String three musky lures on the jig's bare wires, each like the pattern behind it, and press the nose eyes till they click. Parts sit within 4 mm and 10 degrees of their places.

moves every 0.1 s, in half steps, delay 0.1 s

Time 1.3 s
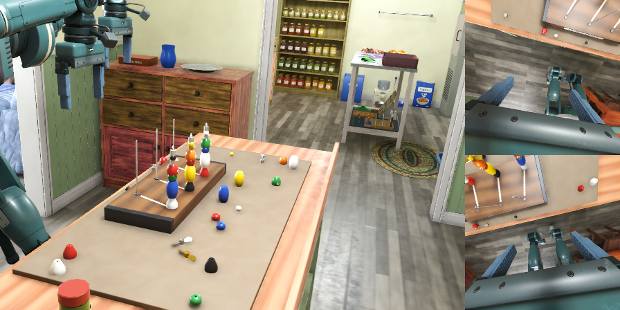C519 R423563494500600500470500404110e381524430 L420555578500600500470500404110e387504645

B538535500
B536534500
B534531500
B530528500
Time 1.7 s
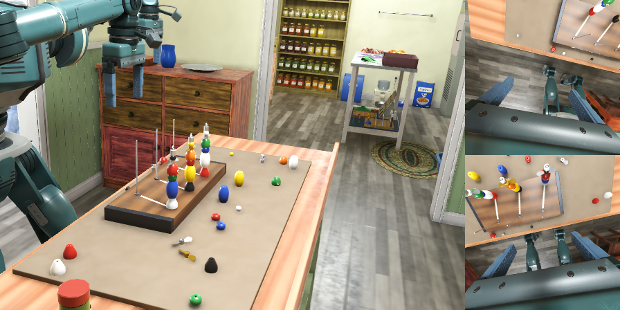C519 R443563504500600500470500404110e402524441 L441555588500600500470500404110e407504655

B526524500
B522520500
B517516500
B511511500
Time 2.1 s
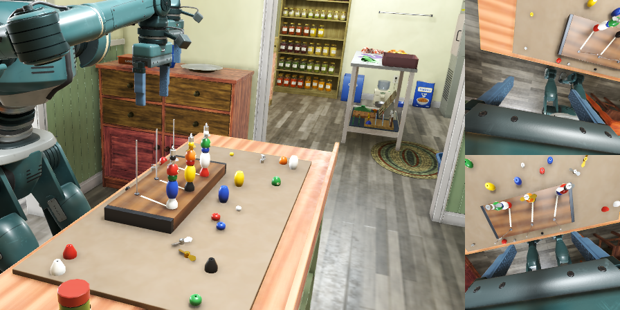C519 R456563510500600499470499404110e417524448 L454555595500600500470500404110e422504662

B505505500
hold
hold
hold
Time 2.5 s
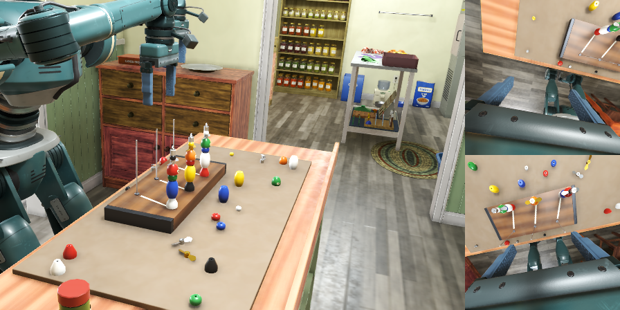C519 R459563511500600500470500404110e420524450 L457555596500600500470500404110e426504664

hold
E497500
E483500
E465500
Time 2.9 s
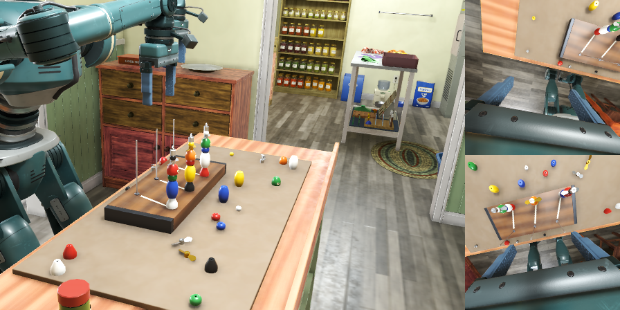C519 R459563511500600500470500404110e420524449 L457555596500600500470500404110e426504664

E454500
E463500
hold
hold
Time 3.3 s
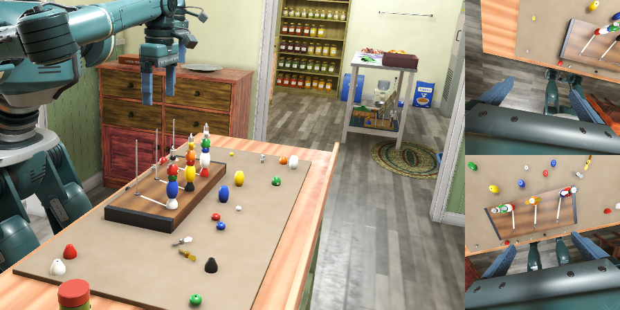C519 R459563511500600500470500404110e420524449 L457555596500600500470500404110e426504664

hold
hold
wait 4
R497500505504504501500
R495500510509508502500e496500495
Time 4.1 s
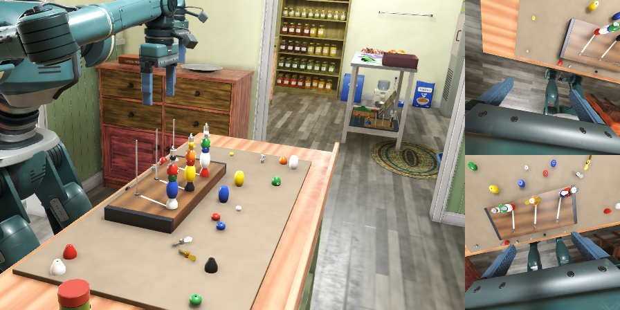C519 R459563511500600500470500404110e420524449 L457555596500600500470500404110e426504664

R492500515511512503500e494494494
R490500522516516506500e491490490
R488498529521520508500e491492490
R487494533526526509500e487494485
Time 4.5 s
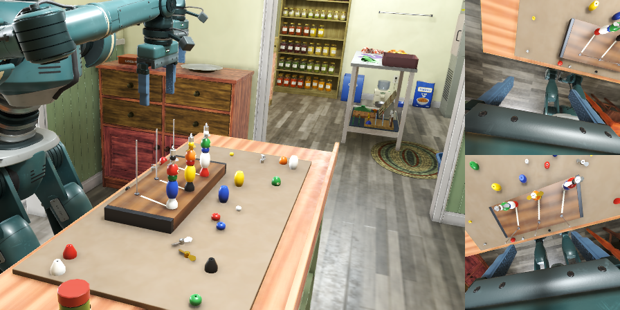C519 R457563515498600509462507408110e419523448 L457555596500600500470500404110e426504664

R484488538531532512500e484494482
R482482543534536517500e482490481
R483476547537540520500e482492481
R486468550541548525500e478494477
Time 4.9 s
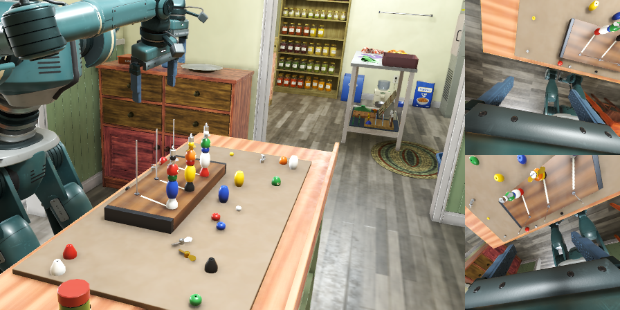C519 R454561523494595532441522423110e416521445 L457555596500600500470500404110e426504664

R488458550545554532500e473490475
R494448548547556538500e472488475
R503438543551560543500e472492475
R514426538552566549500e469492474
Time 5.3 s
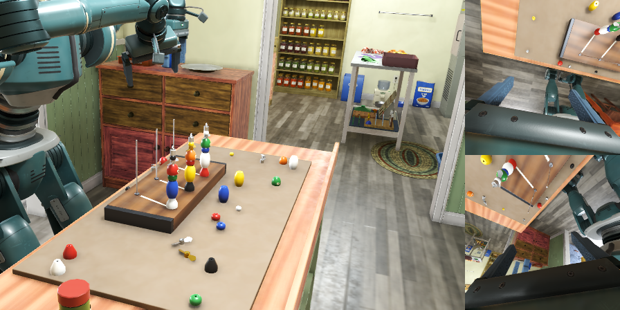C519 R451552534493577563411524461110e411519440 L457555596500600500471500404110e426504664

R523418527555568557500e465488473
R538414514559570564500e463488474
R551412497563572569500e463494474
R563414475568572573500e458496471
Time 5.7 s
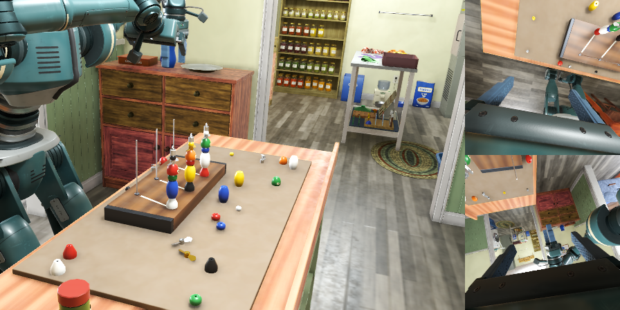C519 R458532540512539591404480521110e401516433 L457555596500600500470500404110e426504664

R573420453571572577500
R583432429574572578500
R585450407576572579500
R582468385581572580500
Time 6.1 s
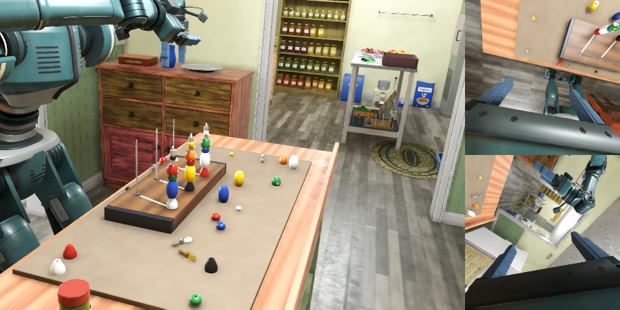C519 R472517530545509589444425536110e395515429 L457555596500600500470500404110e426504664

R573490369584572577500
R561516356587574574500
R542536349586574570500
R521554347584572564500e455506482
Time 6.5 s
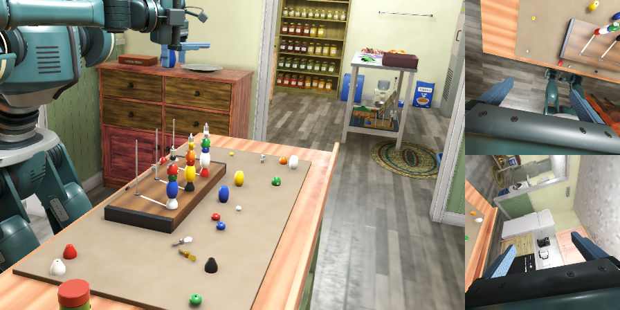C519 R488515502584501554508401488110e385515424 L457555596500600500470500404110e426504664

R501566351583574559500e458504486
R479580360579574555500e461510487
R458588375574572551500e461508489
R442594390569572548500e464508490
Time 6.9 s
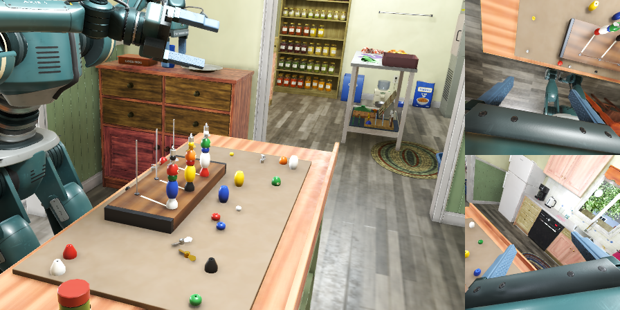C519 R488529470597524509522439424110e375517420 L457555596500600500470500404110e426504664

R426592407561570544500e467508493
R416588423555568542500e469512493
R409580440547564538500e471512494
R407572455540558536500e472506496
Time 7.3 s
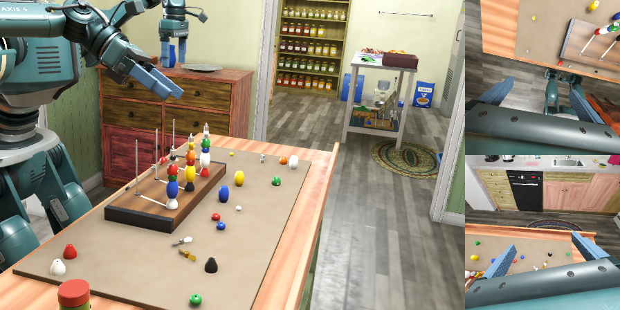C519 R473549449579557480486485402110e367519418 L457555596500600500471500404110e426504664

R409562467533554534500e476506497
R411554477529550533500
R418544485523544528500
R426534491518536526500
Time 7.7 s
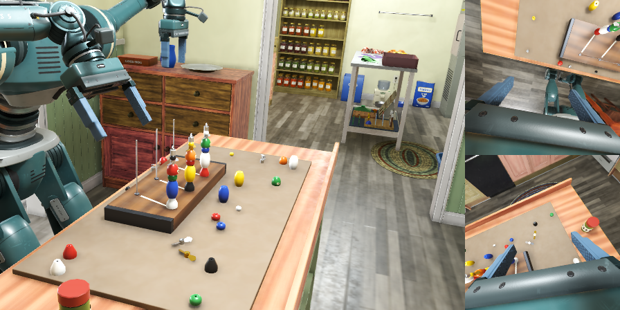C519 R452563441551581472448503414110e361522417 L457555596500600500470500404110e426504664

R436526494515530523500
R449520497512524517500
R460514500508518514500
R473510500505512511500
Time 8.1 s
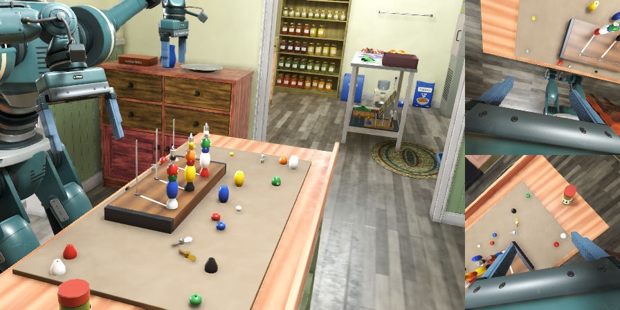C519 R438569440530591473429502430110e357524417 L457555596500600500470500404110e426504664

R485506500502508506500
hold
R500500500
hold
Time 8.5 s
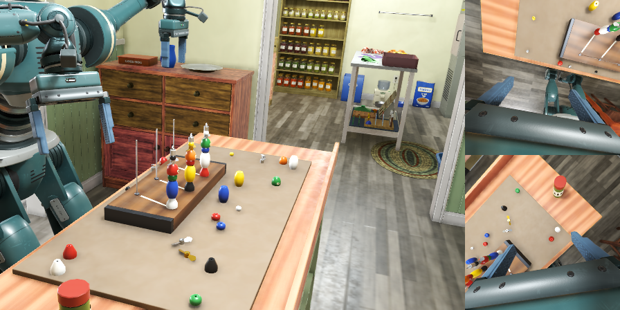C519 R434571440523593473424500435110e357525417 L457555596500600500470500404110e426504664

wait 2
L499500498496496501500
L500498494491492505500
L499496490485486507500e492504507
L499494484480480508500e486506510
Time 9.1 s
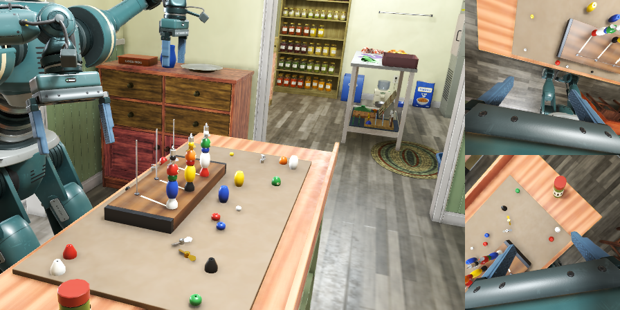C519 R434571440524593473424500434110e357525417 L457554595498600495475495403110e426505665

L499490477472474513500e485512513
L505484474465470517500e484518517
L510476470460464519500e482522518
L515468466454458522500e483528520
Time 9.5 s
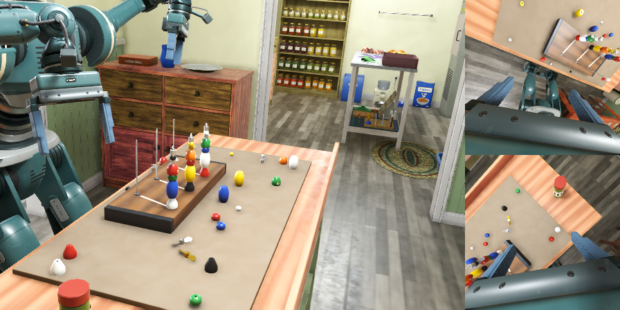C519 R434571440524593473424500434110e357525417 L457552590491595472497471404110e422508667

L521458465450452528500e483532520
L531446465443450532500e483536520
L543432470438448538500e484544522
L558420478432444544500e487546519
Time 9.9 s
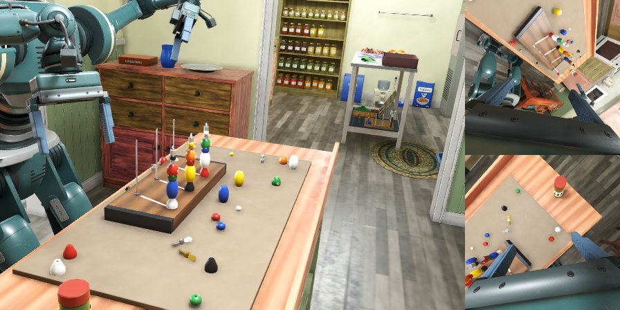C519 R434571440524593473424500434110e357525417 L463541582489573433539441429110e418514672

L572412491427444549500e490548516
L586408507424444554500e492558515
L600408526420446562500e499564511
L614414547416450569500e508562506
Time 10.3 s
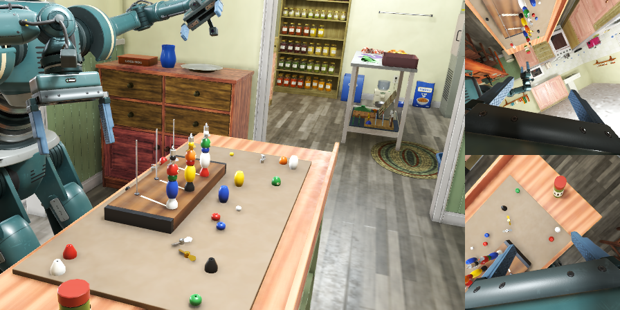C519 R434571440524593473424500434110e357525417 L480522581506525403582444491110e416525675

L626430564416456574500e515558500
L636450576413462579500e524560495
L644478584412466583500e530558489
L648508583413472587500e535550483
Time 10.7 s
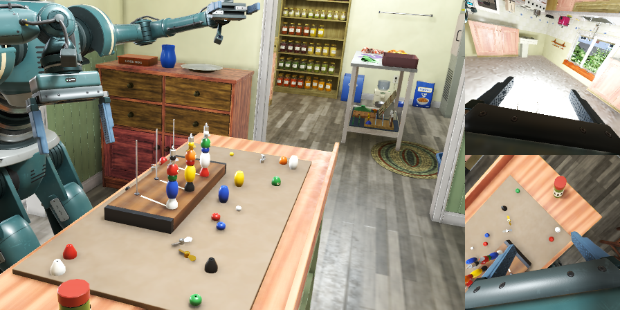C519 R434571440524593473424500434110e357525417 L508509596538475411592509537110e419538675

L648538574414476589500e541546477
L643564559417480590500e548540471
L635590539419484591500e552534465
L621606513425488590500e554520463
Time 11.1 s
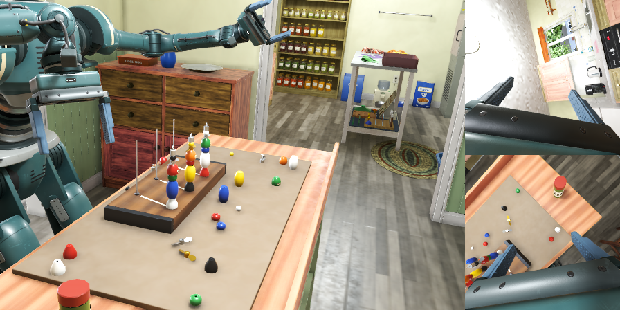C519 R434571440524593473424500434110e357525417 L540519610574467441553583519110e428548670

L604618491431492588500
L585622470437492588500
L568620454444492586500
L547610442452492582500e553486453
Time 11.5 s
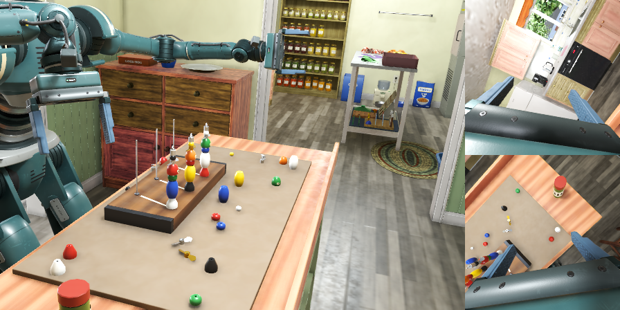C519 R434571440524593473424500434110e357525417 L561545606590498457489596473110e440551661

L529598437457492578500e550482451
L512584438464490574500e546474453
L500570439470490568500e542466454
L492554446477488563500e535462456
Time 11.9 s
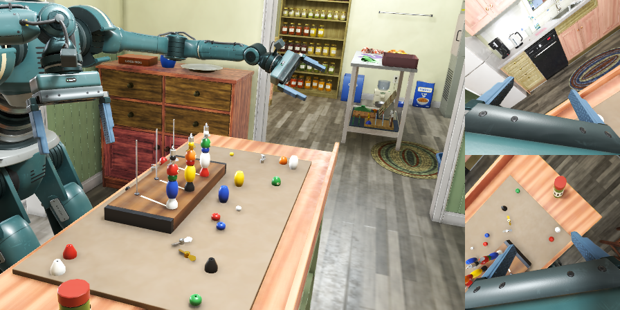C519 R434571440524593473424500434110e357525417 L566567591581541458442558443110e454545648

L484540455482486558500e530460460
L480526462487486552500e526456463
Re500500500 L478514469489486545500e521456465
L478504475491486540500e514458469
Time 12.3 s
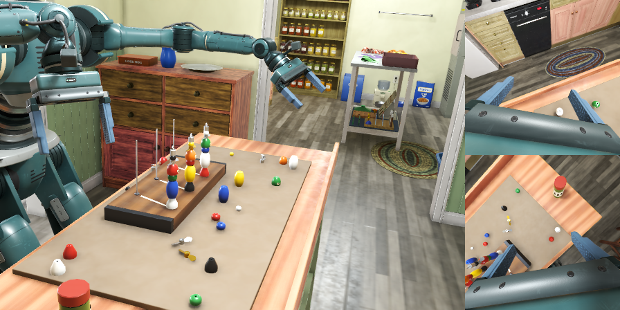C519 R434571440524593473424500434110e357525417 L562573583566563460432528432110e458538642

L478498482494486535500e512464471
L479492487495486531500e509466474
L483490491497488524500e504468480
L486490494498490520500e505474482
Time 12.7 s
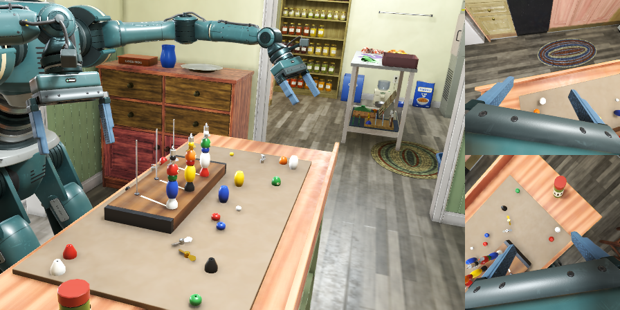C519 R434571440524593473424500434110e357525417 L557573580552577463436507424110e461530635

L486492496498492515500e506480486
L491492497499494511500e500486492
L496494499500496506500e500490494
hold
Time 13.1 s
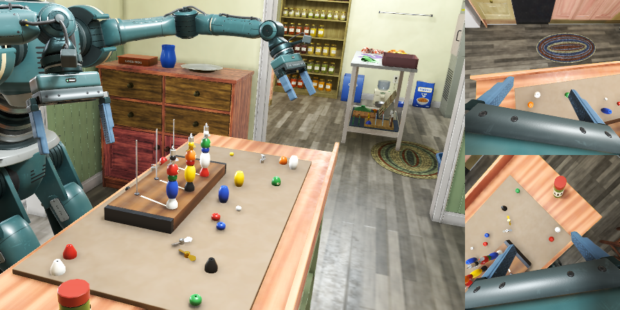C519 R434571440524593473424500434110e357525417 L555571579546582465440500420110e462525632

hold
R499518502500502500460 L499518498500500500460
R497540505497504497460 L499538498500500500460
R495566504494510494460e502508499 L499564498500502500460
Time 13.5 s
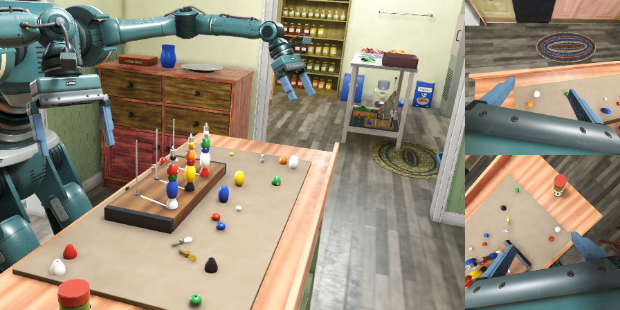C519 R434574440524593472424500435106e357525417 L555573579546582466440500420101e462525632

R490584501489518491460 L498580499500502500460
R486592496486522490460 L498590499502500501460
R481594493484522490461e522530497 L499588498502500499466e506532494
R479594494484522490500e533534498 L499588496e507534488
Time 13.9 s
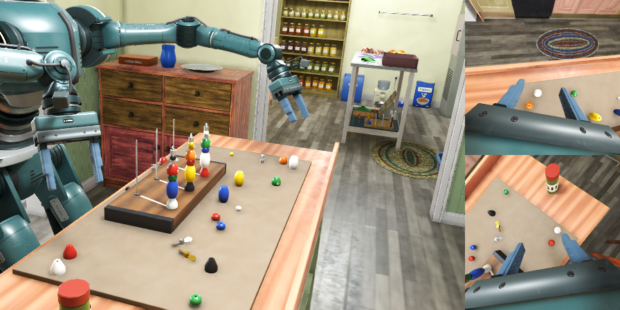C519 R431592440525589461416500446070e359528416 L554591578545582466439500420065e463532632

R480590496485522492500e537538497 L498586499500500500500
R486580496489518493500 L498578499
R493568498492512494500 L500564500
R496550499495506497500 L500546500
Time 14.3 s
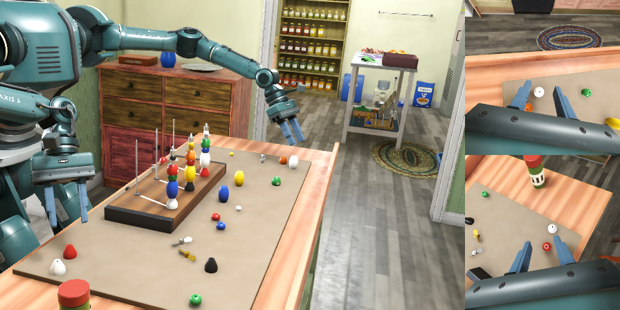C519 R427611439523583449409500459044e366536416 L554608578545582466439500421045e464540630

R498532499 L500530500
R498516501 L499512498
L498504501
hold
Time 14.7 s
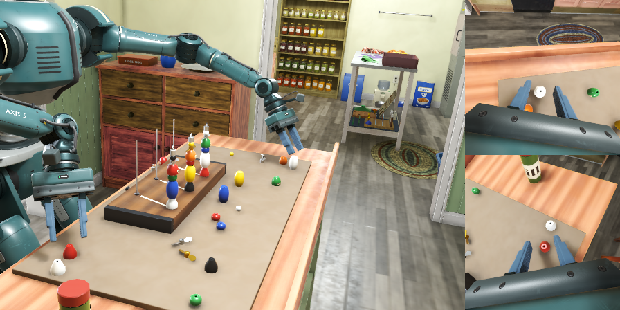C519 R427617439523582447408500461044e371539417 L553614578545582465439500421045e464545628

hold
R502508499 L500500500501502502500
R502518499
R500526500 L502500499500500500500
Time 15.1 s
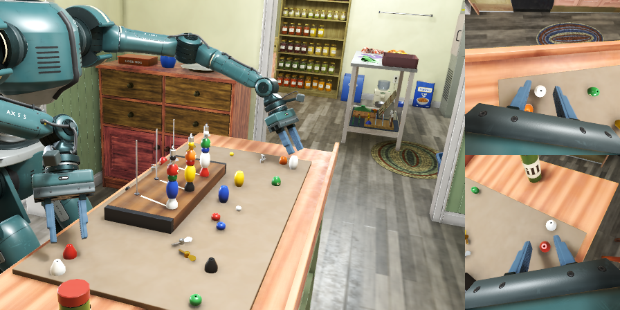C519 R427618439523582447408500461044e371539417 L553614578544583465439500421045e464545628

R498528501
R500524500 L500500500
R500518500e501518502
R500514500e499518502
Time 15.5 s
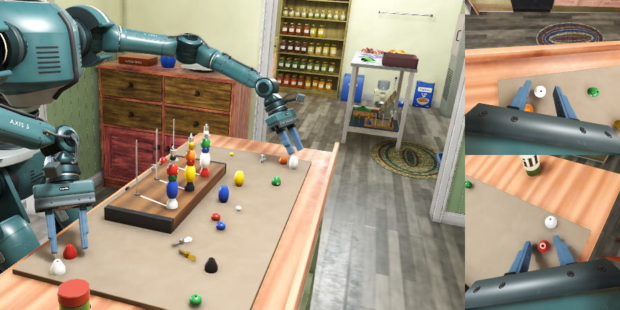C519 R427624439523582447408500460044e373541417 L554614578545583465439500421045e464545628

R500508500e498510501
Re498506501
hold
hold
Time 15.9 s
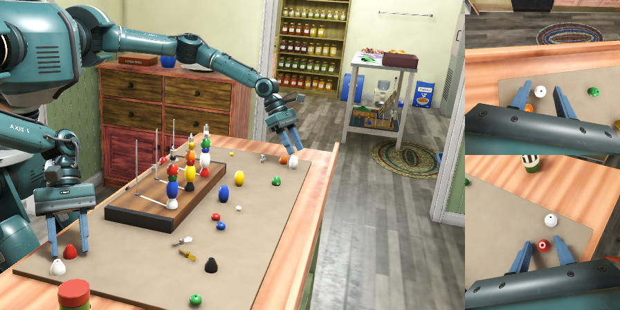C519 R427625439523582447408500460044e373544417 L554614578545583465439500421045e464545628

R499500498500500500460
R500500500500500500460
R500500500500500500460
hold
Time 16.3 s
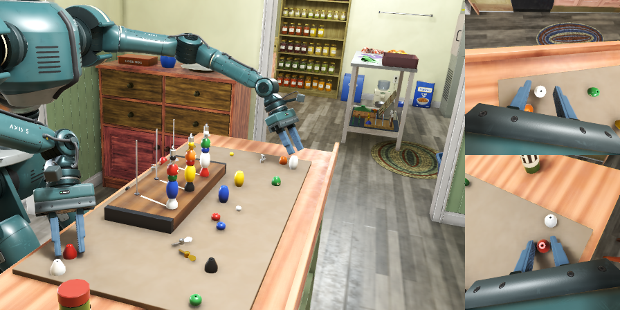C519 R427625439523582447408500460027e372544417 L554614578545583465439500421045e464545628

hold
hold
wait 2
R504482505
R511460515500496500500
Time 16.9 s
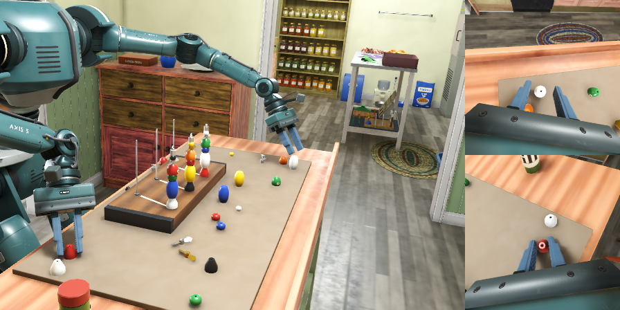C519 R427625439523582447408500460024e372544417 L554614578545583465439500421045e464545628

R526438532500490500500
R542424548500482500500
R550422560500476500500e550468512
R553426565498474501500
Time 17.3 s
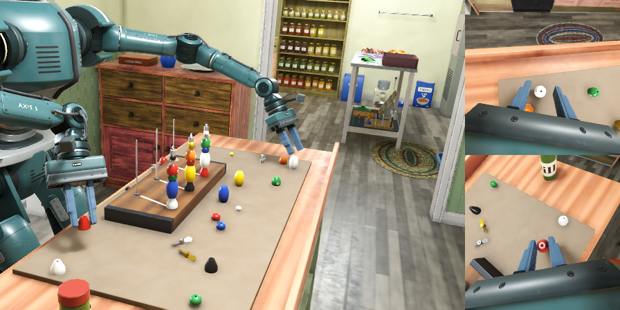C519 R434610447528582450413501451024e375541418 L554614578545583465439500421045e464545628

R552430570500472500500
R551436572500470500500
R549440579500466500500
R549444585500464500500e560466532
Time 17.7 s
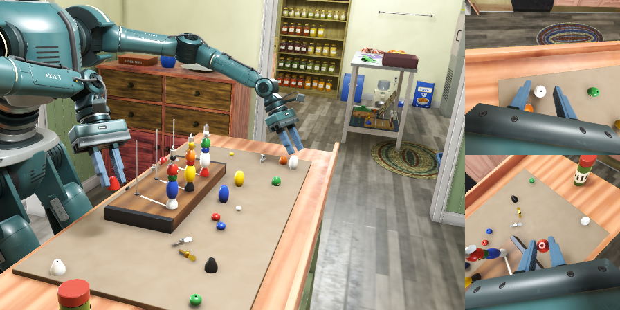C519 R445595463538582457426500433024e388534422 L554614578545583465439500421045e464545628

R544448589500464500500e559464536
R540454592500464500500e558470539
R535462596502464499500e555474542
R532466599502462499500e551474545
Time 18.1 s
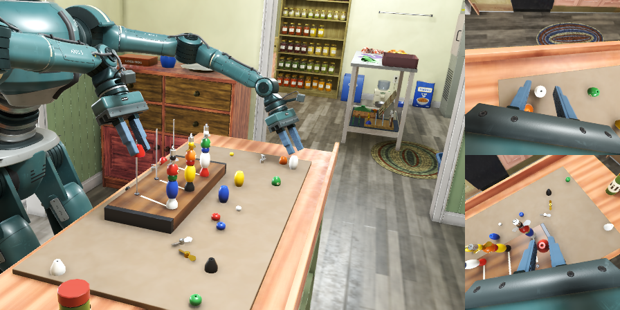C519 R455584483548582469446500416024e401527430 L554614578545583465439500421045e464545628

R529470602500462500500
R526474605500464500500
R524478608500466500500
R522480608502466499500e548488563
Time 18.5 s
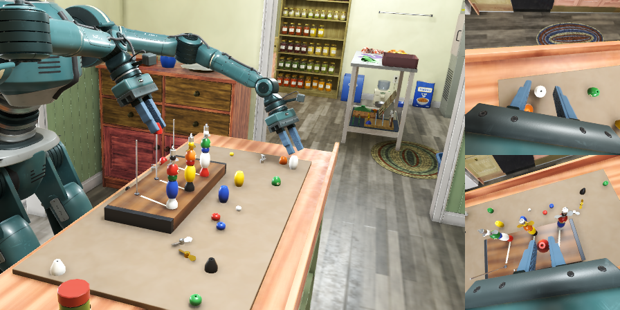C519 R461578506555582483472500404024e413522441 L554614578545583465439500421045e464545628

R520482609502468499500e544488564
R519484609500470500500e543488573
R515488610500474500500
R510494608502478499500
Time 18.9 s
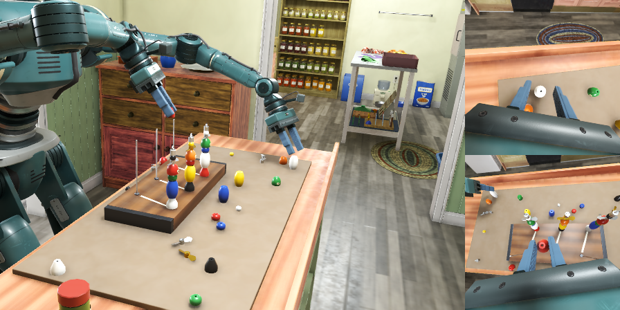C519 R465574530557582497495499400024e423520456 L554614578545583465439500421045e464545628

R501508592502484499500
R494520571
R494528542499496498500
R497526518
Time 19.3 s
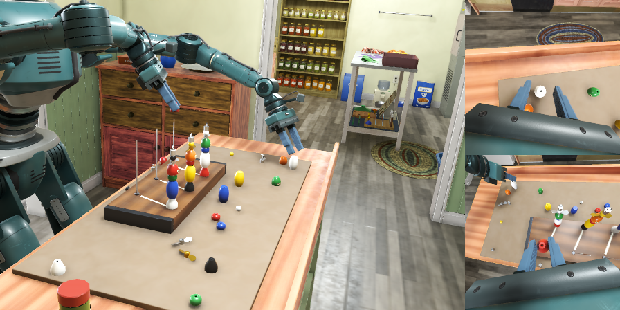C519 R465577548557582502504500400024e431521472 L554614578545583465439500421045e464545628

R499516504
Re500496500
hold
hold
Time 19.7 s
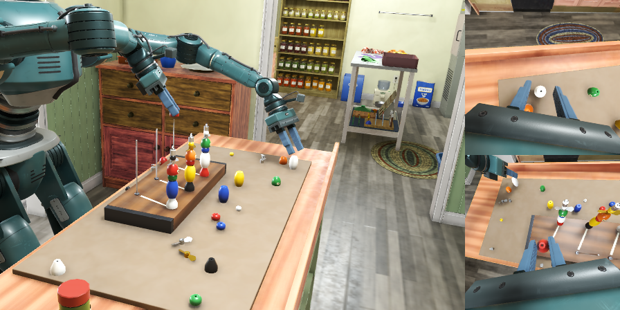C519 R465580549558582503505500400024e432523474 L554614578545583465439500421045e464545628

hold
R500504500
R500506500
R500508500
R498508501
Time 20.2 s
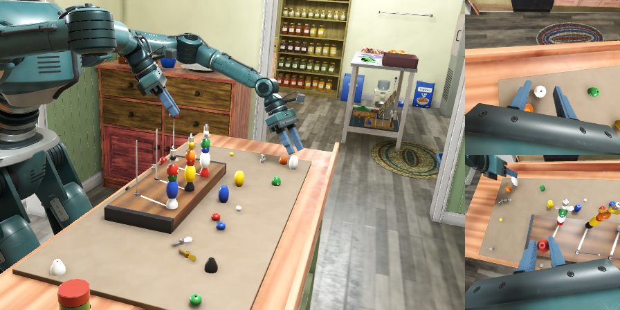C519 R465581549558582503505500400024e432523474 L554614578545583465439500421045e464545628

R498508501
R500510500
R500510500
R500508500
